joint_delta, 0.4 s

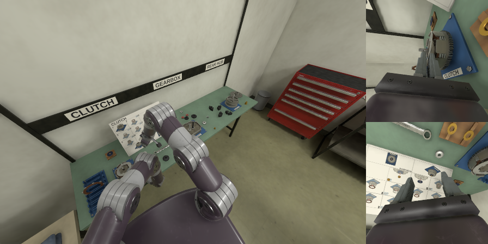R joints -15 53 4 95 -24 1 -1, 584 -48 170, 44 11 -89, -60 78 -20, 69. L joints -41 79 25 77 83 -78 90, 474 120 78, 72 66 -21, -16 -13 -98, 10. Torso joints 825. Base. Camera 15 -38 894, 61 -32 -72, -47 -88 0

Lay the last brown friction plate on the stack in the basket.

R500501500500500500500500 L467458511537531500507501 B500500500
